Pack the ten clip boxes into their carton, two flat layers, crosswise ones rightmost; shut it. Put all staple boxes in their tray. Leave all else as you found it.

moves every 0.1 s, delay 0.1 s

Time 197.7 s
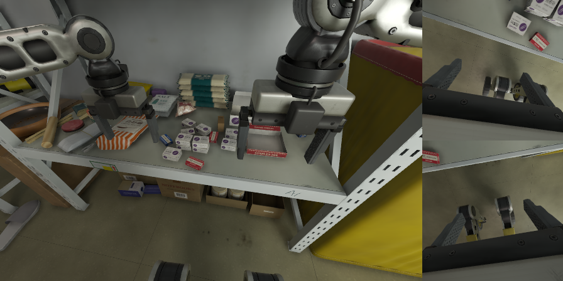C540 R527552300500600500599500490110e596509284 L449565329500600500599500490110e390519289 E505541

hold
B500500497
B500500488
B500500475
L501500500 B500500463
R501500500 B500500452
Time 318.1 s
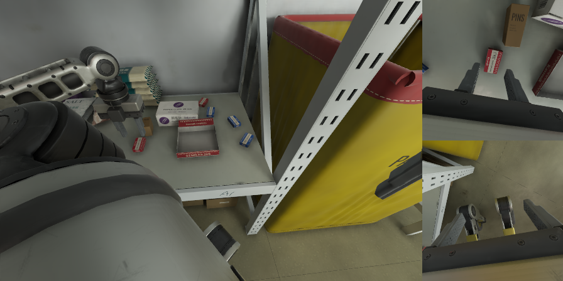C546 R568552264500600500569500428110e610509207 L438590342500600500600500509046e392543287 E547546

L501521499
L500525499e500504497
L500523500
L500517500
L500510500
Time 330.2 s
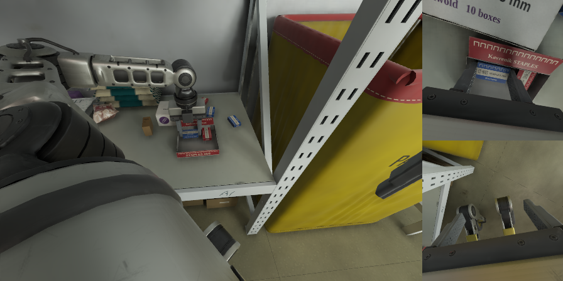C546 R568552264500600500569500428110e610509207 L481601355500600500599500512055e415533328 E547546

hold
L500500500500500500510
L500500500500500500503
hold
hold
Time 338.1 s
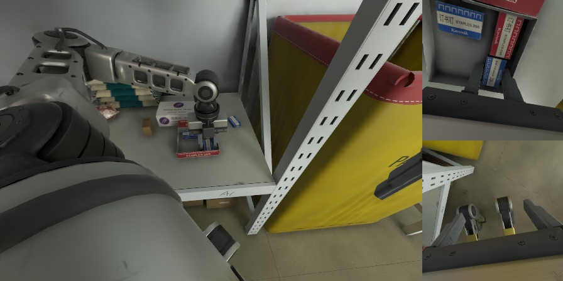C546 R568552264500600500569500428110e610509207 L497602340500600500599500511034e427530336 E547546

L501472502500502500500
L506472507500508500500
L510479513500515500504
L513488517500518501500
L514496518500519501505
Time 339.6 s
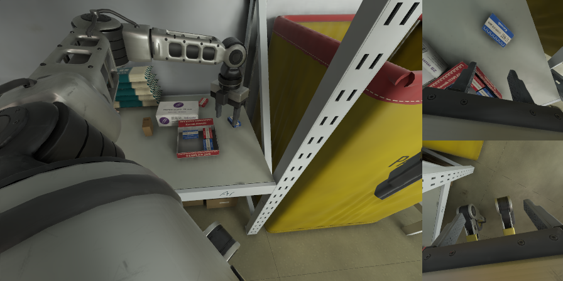C546 R568552264500600500569500428110e610509207 L514590362500600500574500433059e445524343 E547546

L514500517500519499500
L513500517501519500503
L512500516501518500500e517497502
L510500514500515500500
L506499508500508500500
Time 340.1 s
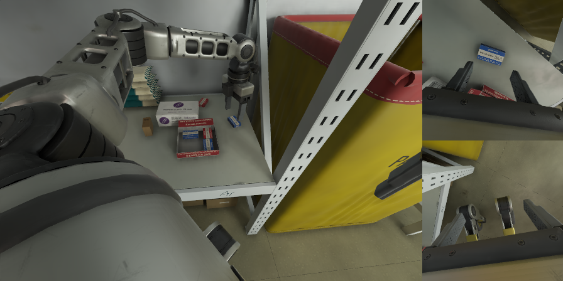C546 R568552264500600500569500428110e610509207 L521590371500600500545500411070e455524345 E547546

hold
hold
L500511500
L499522500
L499526500
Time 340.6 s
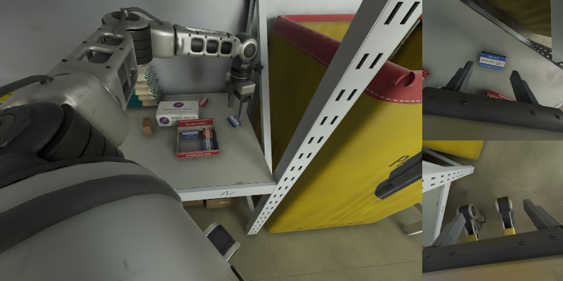C546 R568552264500600500569500428110e610509207 L523591374500600500539500408070e457524345 E547546

L500522500
L500517500
L500511500
hold
L500501500
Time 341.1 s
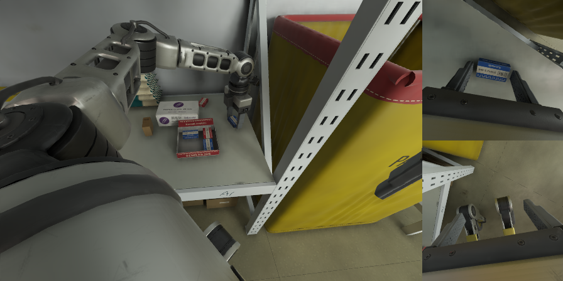C546 R568552264500600500569500428110e610509207 L522602374500600500539500408070e458528346 E547546

hold
hold
L500500500500500500494
hold
hold
L500500500500500500494
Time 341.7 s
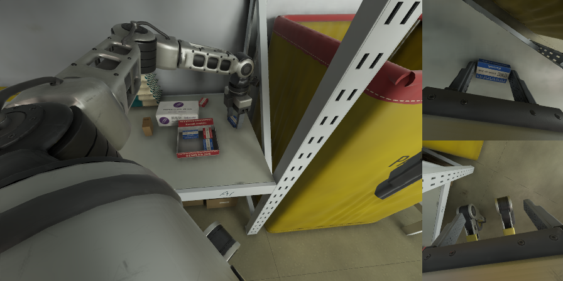C546 R568552264500600500569500428110e610509207 L522602374500600500539500408064e458529346 E547546

hold
L500500500500500500494
hold
hold
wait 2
L498485499500498500500
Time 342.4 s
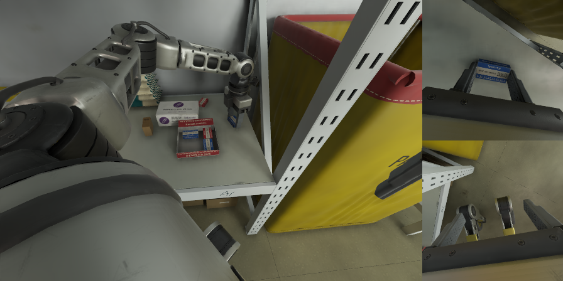C546 R568552264500600500569500428110e610509207 L522602374500600500539500408055e458529346 E547546

L495472496500496500500
L489471492500490500500e483485497
L482479488500484500500e477489496
L479487487500482500500
L480494486500482500500
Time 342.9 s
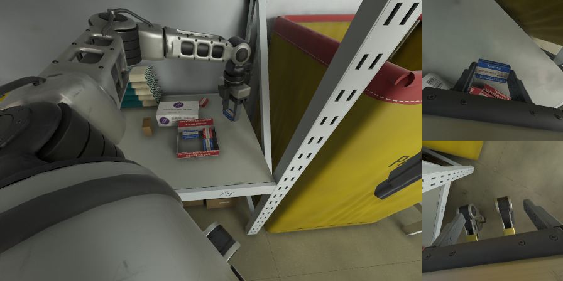C546 R568552264500600500569500428110e610509207 L516590370500600500555500416055e451524345 E547546

L480498486499482500500
L480499486499481500500
L480500486500481500500
L479500486500482500500
L479500486499482500500
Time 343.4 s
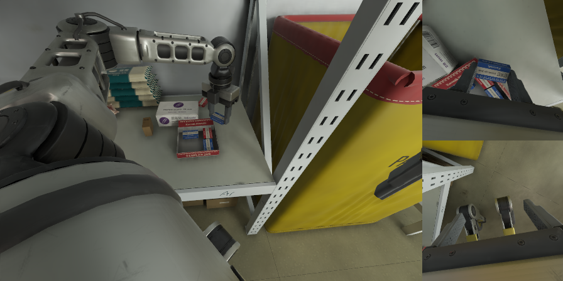C546 R568552264500600500569500428110e610509207 L505590362501600500580500440055e438525341 E547546

L480500486500481500500
L480500486500481501500
L479500486499482501500
L479500487499482500500
L480500486500481500500
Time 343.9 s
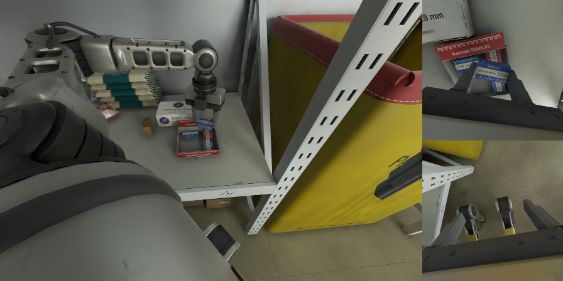C546 R568552264500600500569500428110e610509207 L494590354500600500596500472055e426528336 E547546

L480500486500481500500
L480501486500482500500
L481504487500483500500
L483505488500485500500
L489503493499491500500
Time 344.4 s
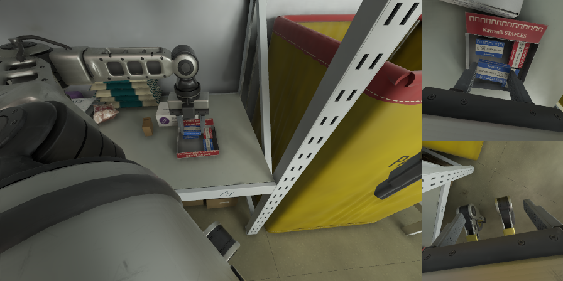C546 R568552264500600500569500428110e610509207 L483591347501600500600499506055e415532328 E547546

hold
hold
hold
L501510499500499501500
L501519499
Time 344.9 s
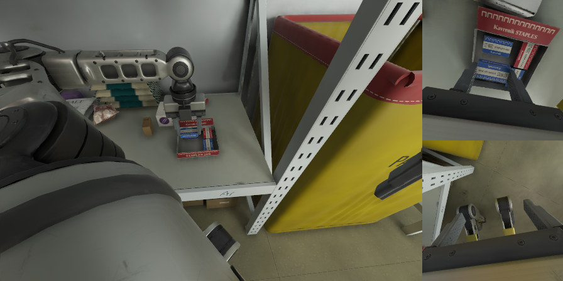C546 R568552264500600500569500428110e610509207 L482591345500600500599500511055e412533325 E547546

L501521500
L501518500501500499500
L501513500
L500508500
L500504500
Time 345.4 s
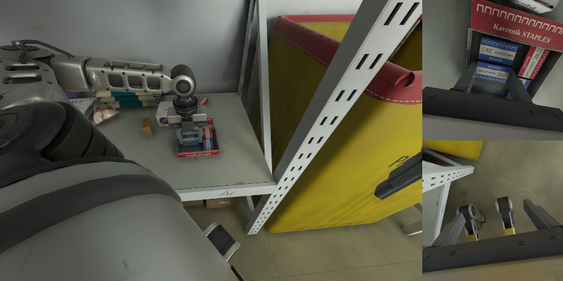C546 R568552264500600500569500428110e610509207 L482601345500600500599500512055e413533326 E547546

hold
hold
L500500500500500500510
L500500500500500500503
hold
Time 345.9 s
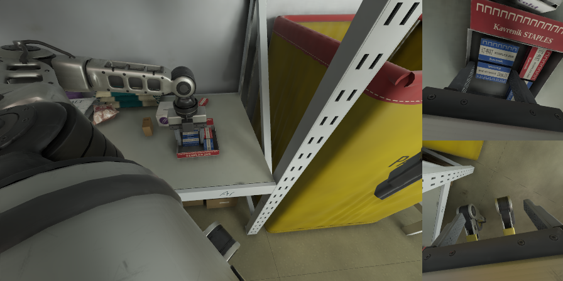C546 R568552264500600500569500428110e610509207 L482602345500600500599500512065e413533327 E547546

hold
hold
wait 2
L500487500
L500473501500499500500
L501462506500496500500
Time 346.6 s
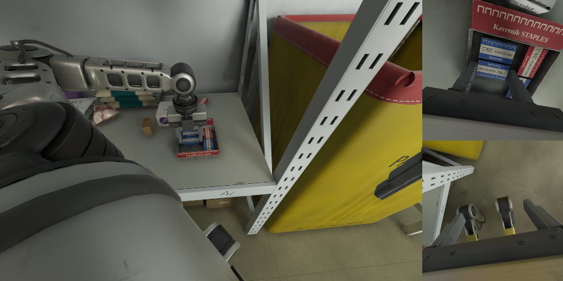C546 R568552264500600500569500428110e610509207 L482598345500600500599500512058e413533326 E547546

L502460513499493500500
L503469524499489500500
L504483533500484500503
L505494536500482500500
L504499536500482501500
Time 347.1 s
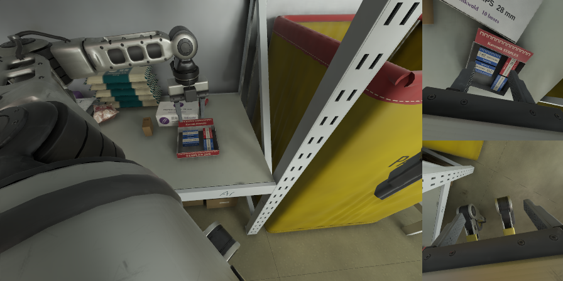C546 R568552264500600500569500428110e610509207 L483582357501600500595499532061e416531329 E547546

L504500536500482501500
Re500500500 L505500537501482500500e517491511
L505500537501481500500e519488511
L505499537501481500504e520491511
L505501536500482500500
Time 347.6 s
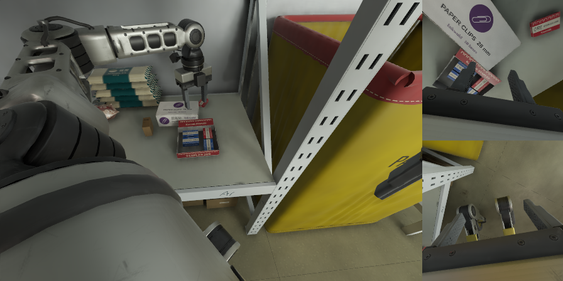C546 R568552264500600500569500428110e610509207 L486582377500600500578500563061e426527335 E547546

L504501536500482500500
L504500536501482500500
L505500537501482500504
L505502537501482500500
L504506535501483500500
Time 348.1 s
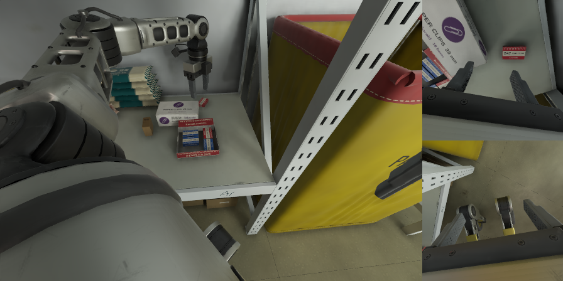C546 R568552264500600500569500428110e610509207 L488582397500600499552500586069e440524342 E547546

L503515529501486500500
L503522521500490500500
L501516511500494500500
L500505504501498500500
hold
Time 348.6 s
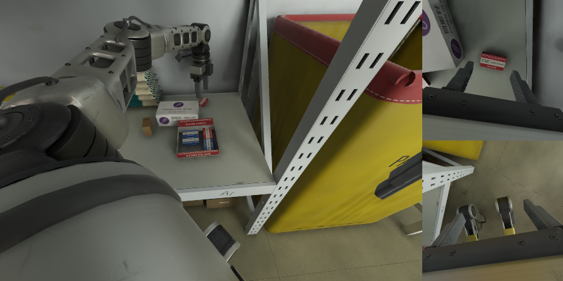C546 R568552264500600500569500428110e610509206 L489590408500600499533500594069e456528345 E547546

hold
L500511500
L501521500
L501525500
L501523500
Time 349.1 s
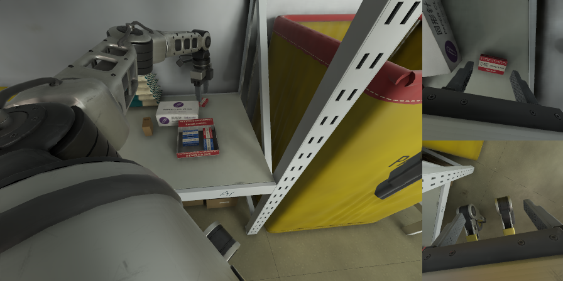C546 R568552264500600500569500428110e610509207 L490595409500600500534500594069e456530346 E547546

L500518501
L500511500
L500504500
hold
hold
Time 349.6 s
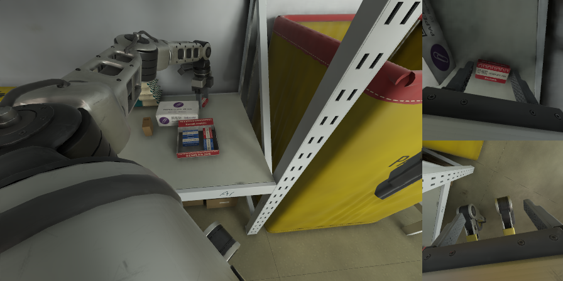C546 R568552264500600500569500428110e610509207 L490602409500600500534500594069e457533346 E547546

L500500500
L500500500500500500494
hold
L500500500500500500494
hold
L500500500500500500495
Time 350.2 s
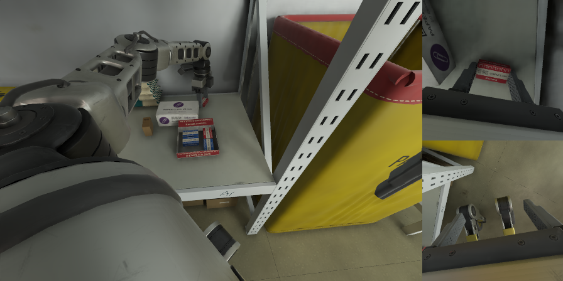C546 R568552264500600500569500428110e610509207 L490602409500600500534500594057e457533346 E547546

hold
hold
hold
L500486500e498491501
L500472499500501500500e495485500
L499460494500503500500e487479498
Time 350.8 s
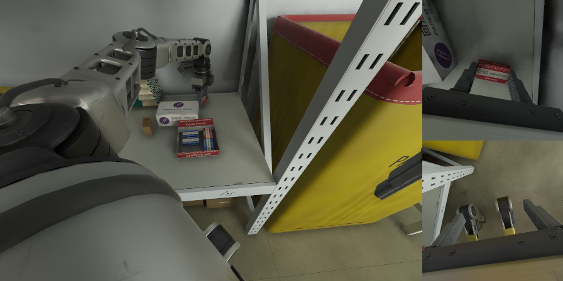C546 R568552264500600500569500428110e610509206 L490598409500600500534500594055e457532346 E547546

L498458487500506500500
L497467474500511500500
L496483462499516500500
L495494457499518500500
L496498457499519500500
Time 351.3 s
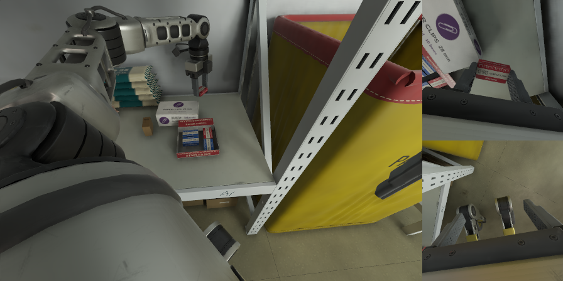C546 R568552264500600500569500428110e610509207 L489582396500600500552499585055e442524342 E547546

L496500457499519500500
L496500457499519500500
L496501457500519500500
L496501457500519500500
L496500457499519500500
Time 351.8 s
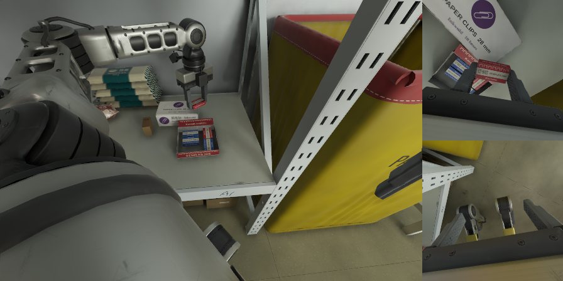C546 R568552264500600500569500428110e610509207 L486582372500600501579499562055e426527335 E547546

L496500457499518500500
L495501457499518500500
L495501457499519500500
L496503457499519501500
L496508459499518501500
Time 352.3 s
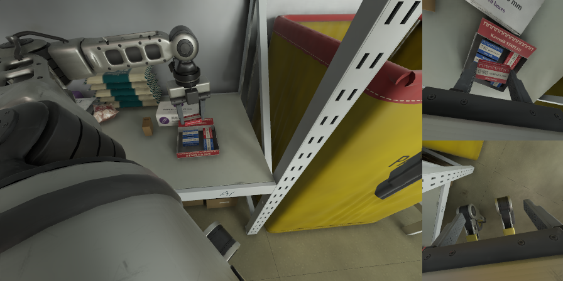C546 R568552264500600500569500428110e610509207 L484582349501600501595499531055e415531328 E547546

L497519468499514500500
L498527479499509500500
L499519490500505500500
L500506497
L500501500
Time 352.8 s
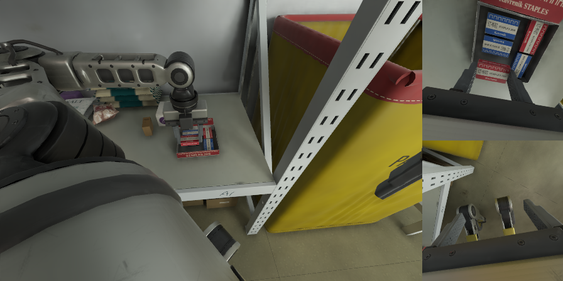C546 R568552264500600500569500428110e610509207 L483591336500600500599500512055e412533325 E547546

hold
hold
hold
L500509500
L500518501
L500520501
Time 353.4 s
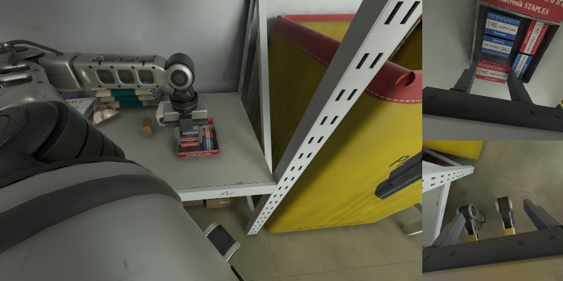C546 R568552264500600500569500428110e610509207 L483593336500600500599500512055e412533325 E547546

L500517500
L500513500
L500509500
hold
hold
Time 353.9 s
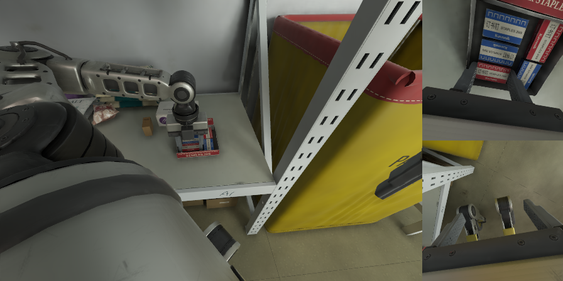C546 R568552264500600500569500428110e610509207 L483601337500600500599500512055e413533326 E547546

hold
L500500500500500500510
L500500500500500500503
hold
hold
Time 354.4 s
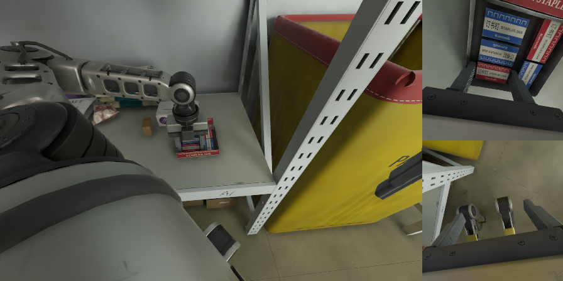C546 R568552264500600500569500428110e610509207 L483601337500600500599500512058e413533326 E547546

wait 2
L500486500
L497472500499501500500
L484467498498504500500e484508482
L469470496497507500500e475516471
L457482494496510500500
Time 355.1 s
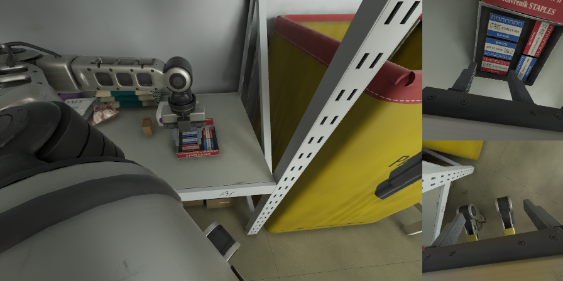C546 R568552264500600500569500428110e610509207 L480592336500600499600500509058e409534322 E547546

L448495492495512500503
L444501492494513500500
L444501492494513501500e478499452
L444501493494513502500e481482456
L443500493495513502503e486472459
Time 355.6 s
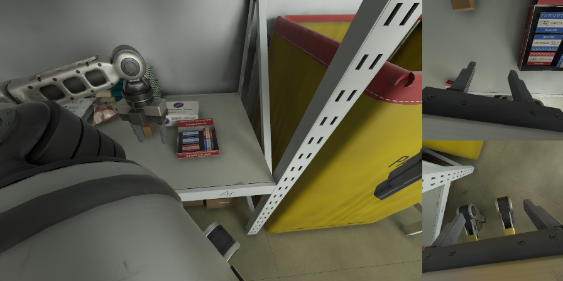C546 R568552264500600500569500428110e610509207 L453587332500599490599499488061e394542297 E547546

L443500493495513502500e489469462
L443500493495513502500e494474466
L444500494495513502500e497474471
L444499494495514503505
L444499493495514503500
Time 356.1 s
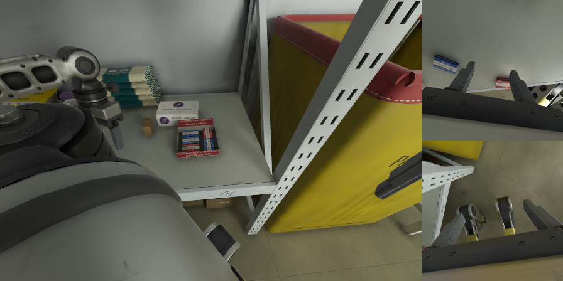C546 R568552264500600500569500428110e610509207 L422587328494598481593499464064e389527277 E547546

L445501493495513503500
L452504494496511503500
L463506496497509502500e500500493
L480505498
L494503500500502501500
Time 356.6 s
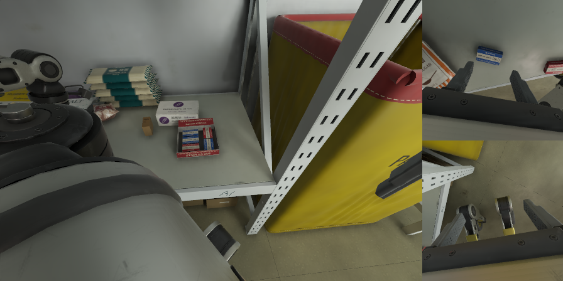C546 R568552264500600500569500428110e610509207 L395588325485596475583499445069e390523269 E547546

hold
hold
hold
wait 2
L501500500
hold
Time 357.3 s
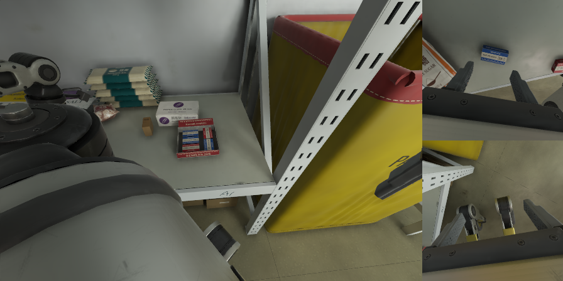C546 R568552264500600500569500428110e610509207 L394589325484596476582500443069e390523269 E547546

hold
hold
L500511500
L500521500
L500524500
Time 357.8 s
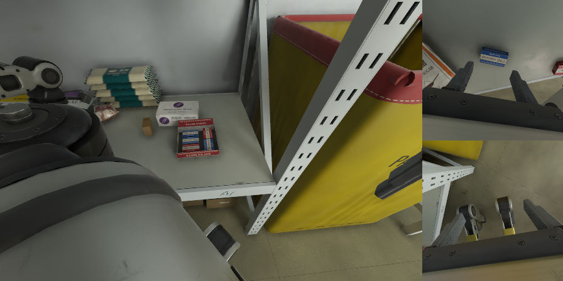C546 R568552264500600500569500428110e610509207 L394592325483596476582500443069e390524269 E547546

L500522500
L500517500
L500511500
L500505500
hold
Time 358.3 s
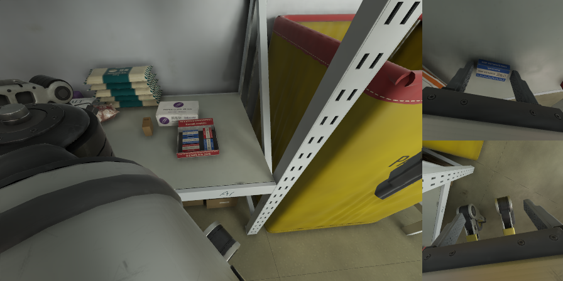C546 R568552264500600500569500428110e610509207 L394601325484596476583500444069e389526271 E547546

hold
L500500500500500500494
hold
L500500500500500500494
hold
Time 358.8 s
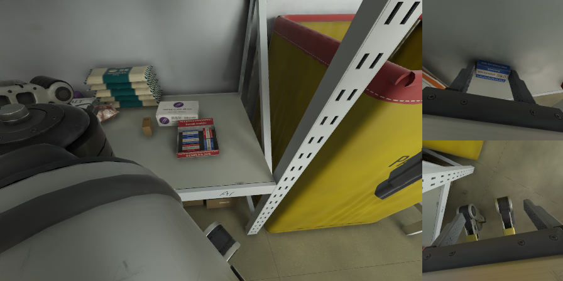C546 R568552264500600500569500428110e610509207 L394602325484596476583500444057e389526271 E547546

L500500500500500500496
hold
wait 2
L508487503500498500497e500501501
L519477507500496500500
L533481511500492500500
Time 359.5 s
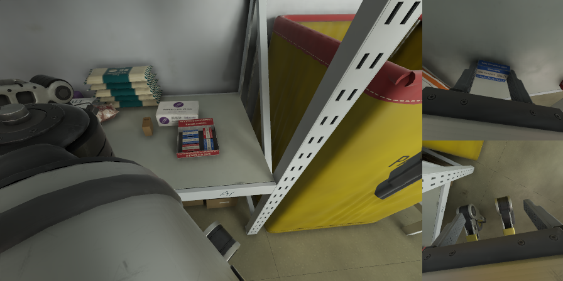C546 R568552264500600500569500428110e610509207 L395599325484596475583500445055e389526271 E547546

L544490514500489500500
L549495516500488500500e503507533
L550497517500488500500e505510536
L551498517500488500500
L551498516500488500500
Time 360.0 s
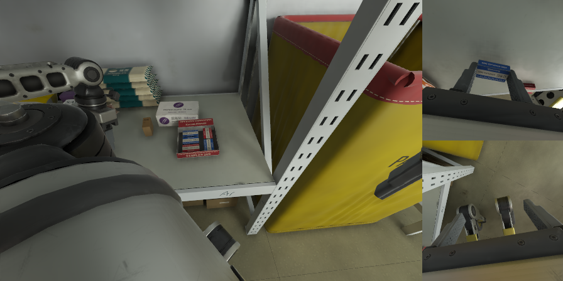C546 R568552264500600500569500428110e610509207 L418594333489596473592500461055e391528286 E547546

L550498517500488499500
L550498517500488499500
L551498517500488500500
L550498517500488500500
L550498517500488500500
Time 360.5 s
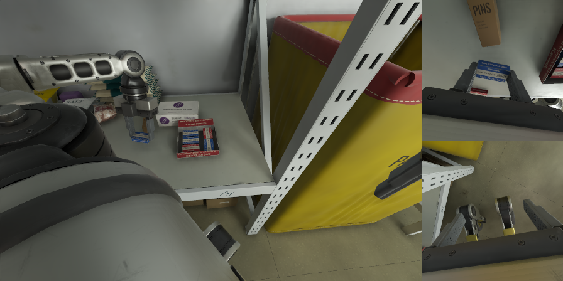C546 R568552264500600500569500428110e610509207 L446592343495596471598500483055e399530308 E547546

L550498517500488499500
L550498517500488499500
L548498517500488500500
L540498514501490500500
L529498509501493500500
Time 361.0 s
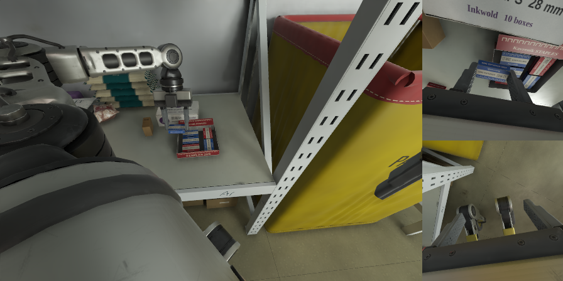C546 R568552264500600500569500428110e610509207 L473591352501595470600500505055e414532327 E547546

L515499505
L505500502500499499500
hold
hold
hold
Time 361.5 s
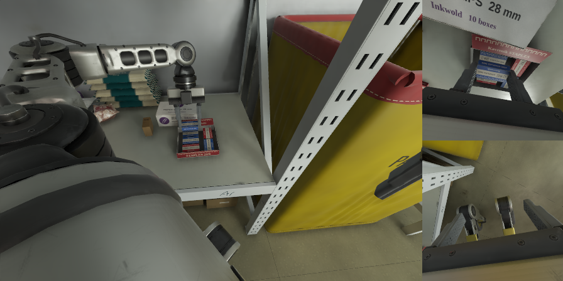C546 R568552264500600500569500428110e610509207 L481591355504595471599500512055e419532331 E547546

hold
L499499500
hold
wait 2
L499510500500499500500
L499519500
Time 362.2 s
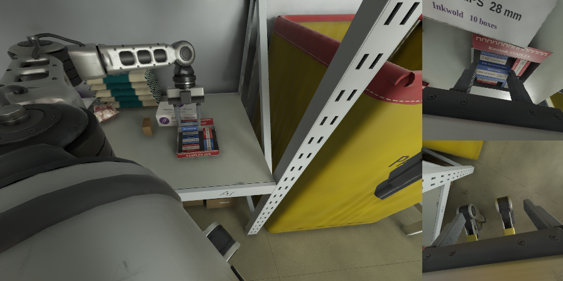C546 R568552264500600500569500428110e610509207 L481591355504596471599500512055e419532331 E547546

L499517499
L500511499
L500505500
hold
hold
